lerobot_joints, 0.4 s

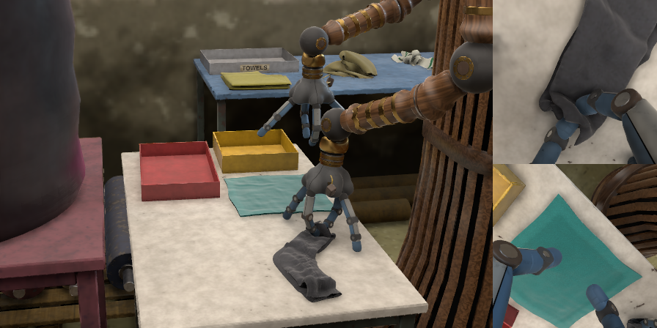R joints -38 -43 23 114 16 -74 -73, 246 -329 161, 0 0 -100, 2 100 0, 49, tips 0 -35 179, 146 0 157, 0 34 178, -146 0 157. L joints -81 -11 20 76 -5 -66 -86, 305 2 16, 12 7 -99, 86 50 14, 0, tips 0 14 175, 123 0 173, 0 -4 169, -121 0 175. Torso joints 773. Base. Camera 815 1563 808, -18 -92 -35, -98 19 1
{"right_j1.pos": -37.6, "right_j2.pos": -42.8, "right_j3.pos": 22.9, "right_j4.pos": 113.8, "right_j5.pos": 15.9, "right_j6.pos": -74.1, "right_j7.pos": -73.0, "right_grip.pos": 25, "right_thumb_x.pos": 0.0, "right_thumb_y.pos": -34.5, "right_thumb_z.pos": 179.0, "right_index_x.pos": 146.0, "right_index_y.pos": 0.0, "right_index_z.pos": 157.5, "right_middle_x.pos": -0.3, "right_middle_y.pos": 34.2, "right_middle_z.pos": 178.5, "right_ring_x.pos": -146.1, "right_ring_y.pos": 0.0, "right_ring_z.pos": 157.4, "left_j1.pos": -81.2, "left_j2.pos": -11.3, "left_j3.pos": 20.0, "left_j4.pos": 76.1, "left_j5.pos": -4.9, "left_j6.pos": -65.6, "left_j7.pos": -86.4, "left_grip.pos": 0, "left_thumb_x.pos": 0.0, "left_thumb_y.pos": 14.4, "left_thumb_z.pos": 175.2, "left_index_x.pos": 123.1, "left_index_y.pos": 0.0, "left_index_z.pos": 173.1, "left_middle_x.pos": 0.2, "left_middle_y.pos": -4.3, "left_middle_z.pos": 168.5, "left_ring_x.pos": -121.4, "left_ring_y.pos": 0.0, "left_ring_z.pos": 175.3, "t1.pos": 772.9, "forward.pos": 0.0, "left.pos": 0.0, "turn_left.pos": 0.0}

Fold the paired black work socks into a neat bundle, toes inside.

{"right_j1.pos": -37.7, "right_j2.pos": -42.8, "right_j3.pos": 22.9, "right_j4.pos": 113.8, "right_j5.pos": 15.9, "right_j6.pos": -74.1, "right_j7.pos": -73.0, "right_grip.pos": 25, "right_thumb_x.pos": 0.0, "right_thumb_y.pos": -34.9, "right_thumb_z.pos": 178.9, "right_index_x.pos": 147.0, "right_index_y.pos": 0.0, "right_index_z.pos": 157.0, "right_middle_x.pos": -0.3, "right_middle_y.pos": 34.6, "right_middle_z.pos": 178.6, "right_ring_x.pos": -146.3, "right_ring_y.pos": 0.0, "right_ring_z.pos": 157.8, "left_j1.pos": -81.3, "left_j2.pos": -11.1, "left_j3.pos": 19.7, "left_j4.pos": 75.8, "left_j5.pos": -6.9, "left_j6.pos": -65.6, "left_j7.pos": -85.1, "left_grip.pos": 5, "left_thumb_x.pos": 0.0, "left_thumb_y.pos": 12.1, "left_thumb_z.pos": 177.5, "left_index_x.pos": 144.7, "left_index_y.pos": 0.0, "left_index_z.pos": 158.8, "left_middle_x.pos": 0.0, "left_middle_y.pos": -15.0, "left_middle_z.pos": 177.1, "left_ring_x.pos": -144.6, "left_ring_y.pos": 0.0, "left_ring_z.pos": 158.9, "t1.pos": 772.8, "forward.pos": 0.0, "left.pos": 0.0, "turn_left.pos": 0.0}
